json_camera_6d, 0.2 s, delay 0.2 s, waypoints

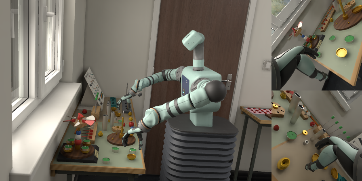R -86 130 2049, -9 97 23, -98 -4 -19, 60, tips 13 3 105, 20 76 105, 5 75 106. L -14 266 1358, -9 97 23, 93 17 -33, 61, tips 12 -2 105, 20 -76 105, 5 -76 105. Base. Camera 689, 9 -97 -23
{"right": {"position": [-0.086, 0.130, 2.049], "rotation": [0.177, 0.244, -0.954, -0.980, -0.041, -0.193], "gripper": 0.060, "thumb": [0.013, 0.003, 0.105], "index": [0.020, 0.076, 0.105], "middle": [0.005, 0.075, 0.106]}, "left": {"position": [-0.014, 0.266, 1.358], "rotation": [0.363, -0.185, 0.913, 0.928, 0.165, -0.335], "gripper": 0.061, "thumb": [0.012, -0.002, 0.105], "index": [0.020, -0.076, 0.105], "middle": [0.005, -0.076, 0.105]}, "base": [0.000, 0.000, 0.000]}

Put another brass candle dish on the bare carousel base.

{"right": {"position": [-0.126, 0.139, 2.093], "rotation": [0.077, 0.238, -0.968, -0.993, -0.065, -0.095], "gripper": 0.060, "thumb": [0.013, 0.003, 0.105], "index": [0.020, 0.076, 0.106], "middle": [0.005, 0.075, 0.106]}, "left": {"position": [-0.015, 0.267, 1.358], "rotation": [0.366, -0.188, 0.911, 0.926, 0.164, -0.339], "gripper": 0.061, "thumb": [0.012, -0.003, 0.105], "index": [0.020, -0.075, 0.105], "middle": [0.005, -0.076, 0.105]}, "base": [0.000, 0.000, 0.001]}
